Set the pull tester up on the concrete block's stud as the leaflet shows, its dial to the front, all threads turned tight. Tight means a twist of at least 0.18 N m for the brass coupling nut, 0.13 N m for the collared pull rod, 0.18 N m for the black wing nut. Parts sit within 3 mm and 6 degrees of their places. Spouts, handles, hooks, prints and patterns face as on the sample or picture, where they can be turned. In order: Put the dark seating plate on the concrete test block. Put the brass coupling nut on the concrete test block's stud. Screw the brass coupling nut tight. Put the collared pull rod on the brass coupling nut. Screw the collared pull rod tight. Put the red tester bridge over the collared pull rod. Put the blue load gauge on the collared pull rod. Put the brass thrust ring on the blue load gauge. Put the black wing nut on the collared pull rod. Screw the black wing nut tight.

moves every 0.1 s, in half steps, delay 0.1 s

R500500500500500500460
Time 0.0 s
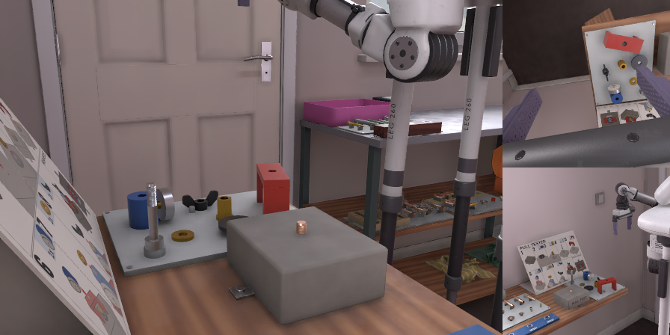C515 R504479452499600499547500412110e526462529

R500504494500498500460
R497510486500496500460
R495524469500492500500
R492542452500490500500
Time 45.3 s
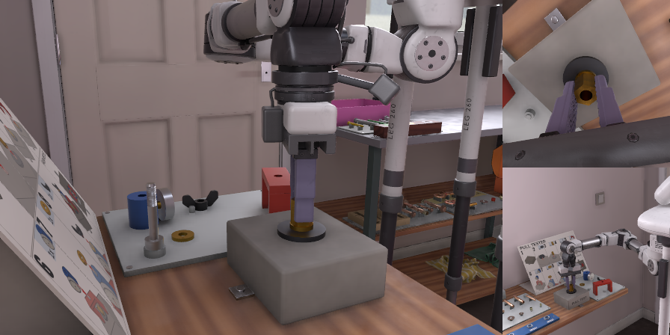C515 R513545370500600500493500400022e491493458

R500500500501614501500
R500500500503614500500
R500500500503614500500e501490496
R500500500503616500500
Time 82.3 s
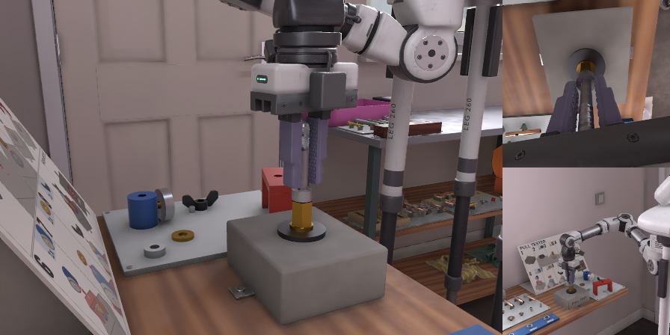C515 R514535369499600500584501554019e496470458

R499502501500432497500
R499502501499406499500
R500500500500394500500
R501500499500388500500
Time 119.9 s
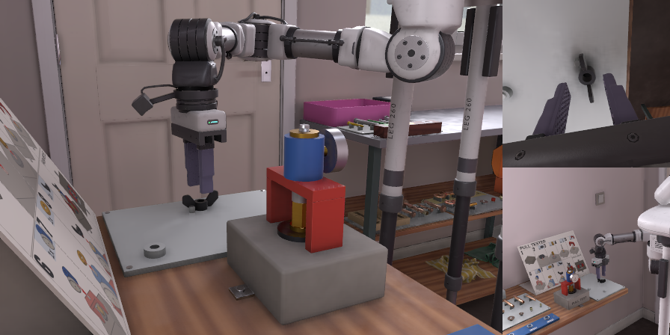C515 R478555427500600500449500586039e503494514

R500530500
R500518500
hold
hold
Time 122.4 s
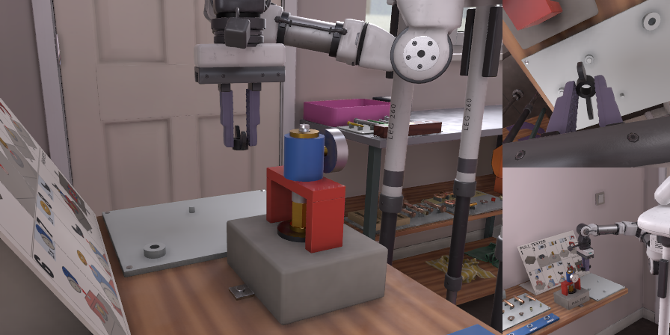C515 R497528396500600500405500469021e494485488

R546450427499406499500e501458424
R544452428500404500500e501474421
R539460434500406500500e501490424
R531470446499410499500e507476442
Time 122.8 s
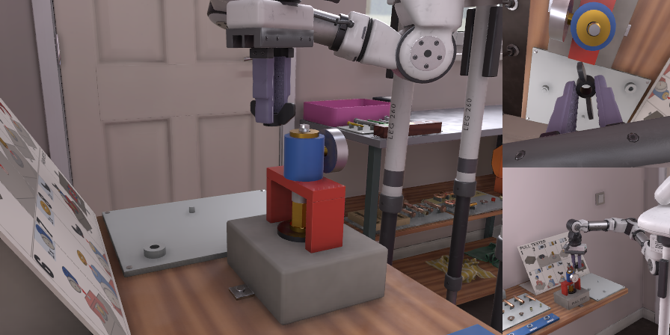C515 R507518380500600500448500415021e493478470

R524480462499424499500e509476460
R517488475500446500500e506486475
R507496484500470500500e502500484
hold
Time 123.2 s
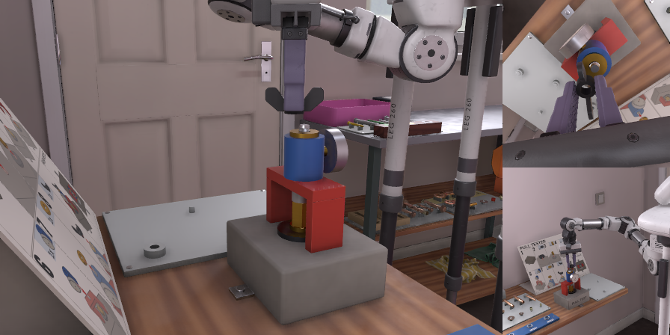C515 R511514373500600500493500400021e495474460

R500500500
R500500500499500501500
R500500500
R500500500500500500500
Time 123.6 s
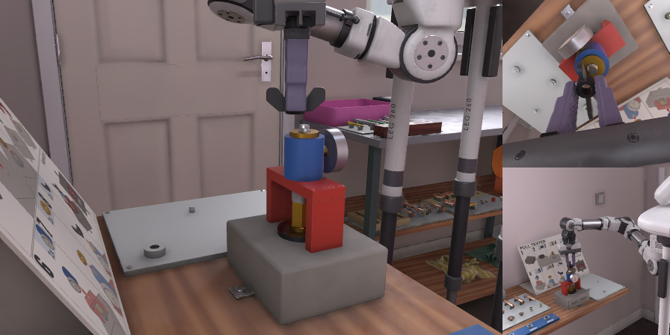C515 R511514372500600500496500400021e495475460

R503500497500498500500
R509502492500496500500
R511506489500494500500
R510508487
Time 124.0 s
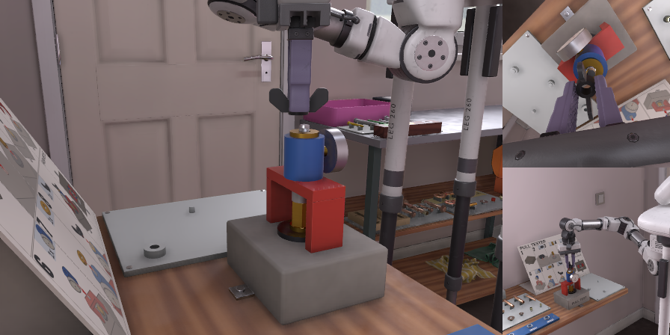C515 R513515371500600500498500400021e495475459

R506510492
R503510497
R501510499
R500506500
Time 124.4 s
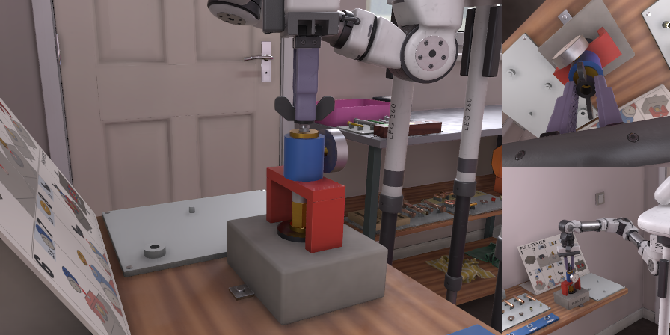C515 R514517370500600500499500400021e495476457

R500504500
hold
hold
R500504500501544499500
R500504500501590499500
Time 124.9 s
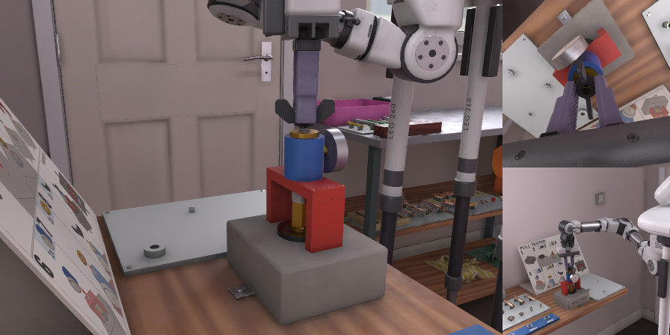C515 R514517370500600500499500400021e495476457

R500504503500612500500
R500502503500614500500
R499502501500614500500
R500502500501614501500e506484503
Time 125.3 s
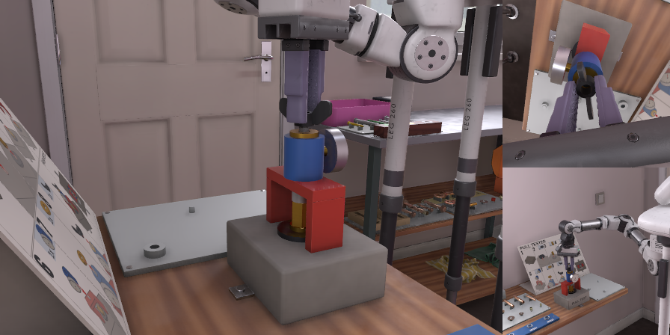C515 R514517370500600500433500426021e496470458

R500502500501616501500e501496499
R499502501500616500500e501496501
R500502503501614501500e500500500
R499502501501614501500
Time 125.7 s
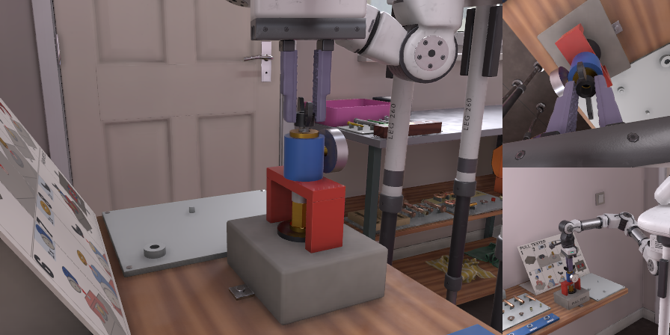C515 R514517370500600499400500500021e497468459

R500502500503614500500e499504499
R500502500503614500500e499504499
R500502500501612501500e496512496
R500500503501604501500e499504499
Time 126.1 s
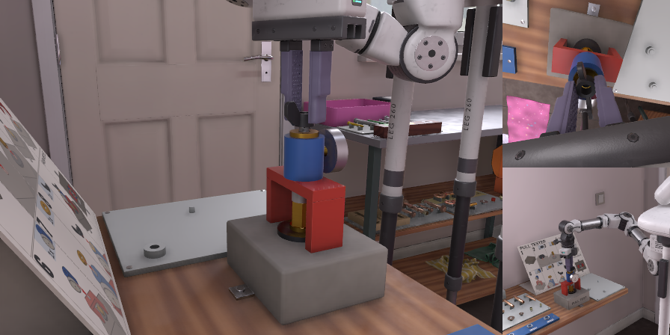C515 R514517370500600499433501574021e497468459

R499500501503566500500
R499500501503526500500
hold
hold
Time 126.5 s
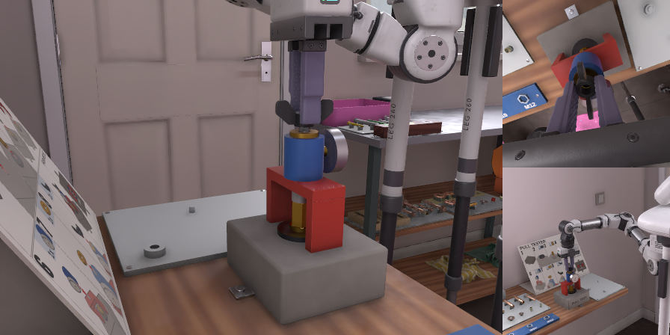C515 R514517370500600499476501597021e497468459

R500500503501500501540
R500500503501500501540
R499500501503500500540
R499500501503500500540
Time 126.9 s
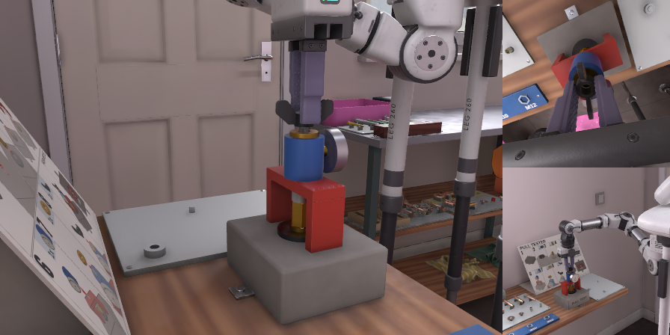C515 R514517370500600499477501597021e497468459

R500500500500500500540
hold
hold
hold
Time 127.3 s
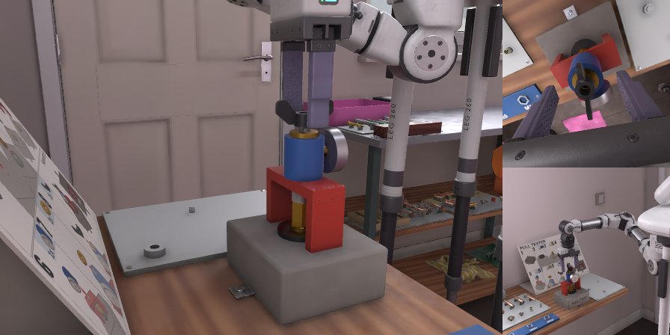C515 R514517370500600500477500597072e497468459

R504500499500498500500
R520500494500492500500
R540500486500486500500
R548500472500480500500
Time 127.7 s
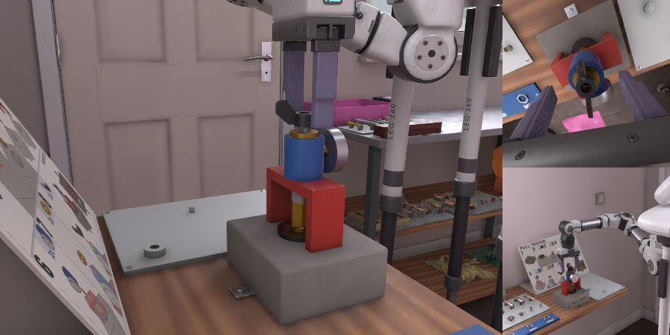C515 R515517370500600500475500597072e497468458

R546500458500474500500
R531502449500470500500
R513502448500470500500
R488502456500472500500
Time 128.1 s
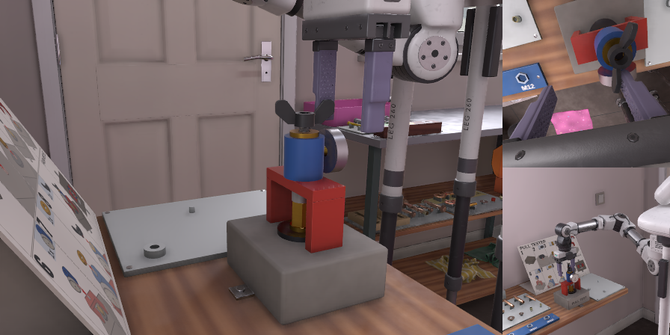C515 R524517362500600500458500591072e499468448

R469500469500472500500
R458500494500472500500
R457500517500470500500
R466500539499470499500
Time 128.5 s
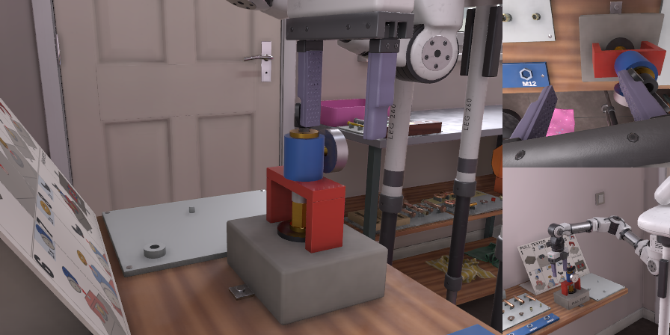C515 R520518355500600501440500580072e499471443

R483500554499472499500
R507500561500472500500
R531500557500470500500
R548500540500470500500
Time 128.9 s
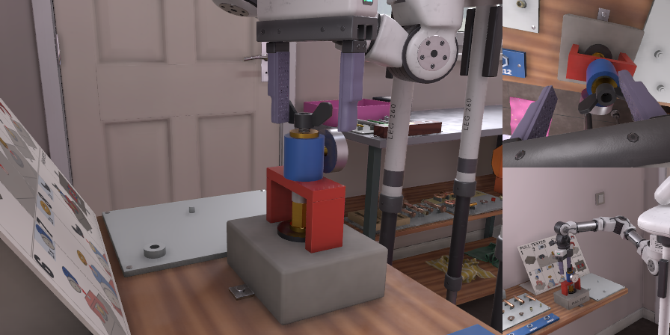C515 R516518365500600500424500565072e496472453

R556500520500472500500
R555502496501472499500
R547502476501472499500
R526500461500472500500
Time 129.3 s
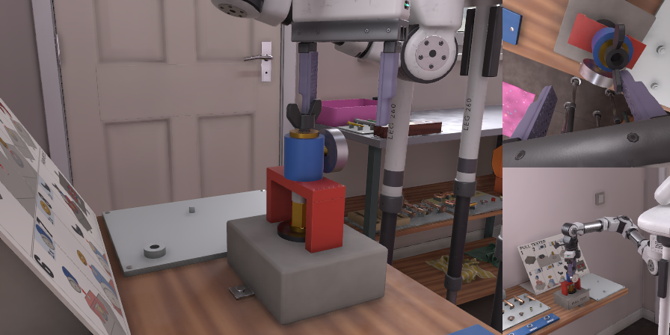C515 R526518370500600500412500547072e496473455

R503500455500472500500
R478500463500470500500
R459502479500470500500
R449500502500472500500e490522513
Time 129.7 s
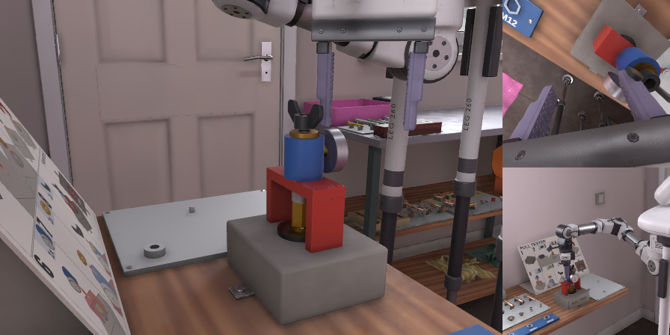C515 R528518362500600500404500527072e497474446

R450500527500472500500
R461500546500472500500
R481500561500470500500
R507500564500470500500e491500559
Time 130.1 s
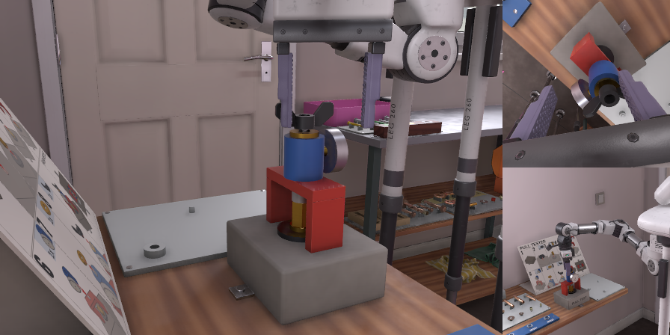C515 R518518366500600500400500507072e495478452

R528500557500472500500e501476552
R544500536500472500500e505472528
R551500517500472500500e504488499
R548502492501472499500
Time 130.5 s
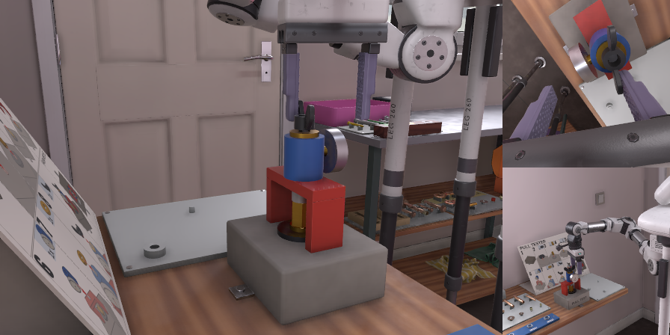C515 R523518378500600500401500485072e494475462

R534502472501472499500
R512502458500470500500
R489500455500470500500
R466500466500472500500
